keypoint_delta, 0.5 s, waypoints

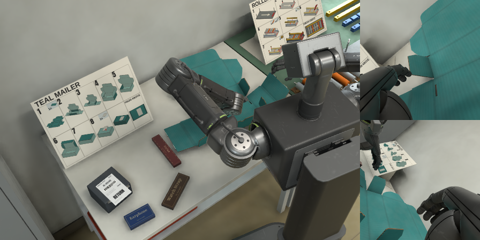R 350 1222 1261, -52 83 22, -83 -54 10, 57, tips 12 4 104, 18 75 105, 3 74 105, -10 75 102, -23 75 92. L 71 1302 1107, -2 100 2, 72 3 -69, 81, tips 14 31 89, 18 -110 90, 4 -110 90, -11 -111 88, -26 -106 69. Base. Camera 1391, -4 76 65, 100 5 0

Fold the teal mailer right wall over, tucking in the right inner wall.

R369498446519500511523513522t501500500i500500500m500499500r500500500l500501499 L418500538484492465540508505t500500500i500500500m500500500r500500500l500500500 B500500500
